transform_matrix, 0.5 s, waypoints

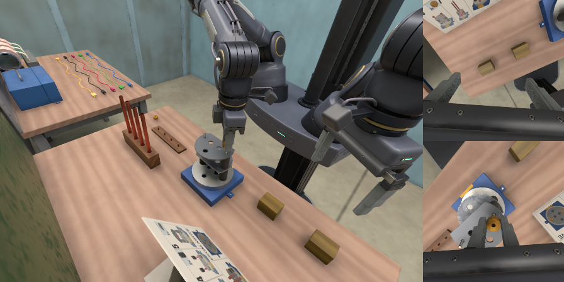R 426 72 200, -1 0 -100, 43 90 0, 23. L 365 324 282, 0 0 -100, -34 -94 0, 110. Base. Camera 694 397 552, -43 -64 -64, -86 52 5
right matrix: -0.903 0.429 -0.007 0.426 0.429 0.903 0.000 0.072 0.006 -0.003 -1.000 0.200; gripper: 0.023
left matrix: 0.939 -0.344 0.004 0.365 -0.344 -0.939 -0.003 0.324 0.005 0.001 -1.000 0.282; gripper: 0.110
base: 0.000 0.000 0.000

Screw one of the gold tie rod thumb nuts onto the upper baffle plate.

right matrix: -0.903 0.430 -0.007 0.425 0.430 0.903 0.000 0.072 0.006 -0.003 -1.000 0.197; gripper: 0.001
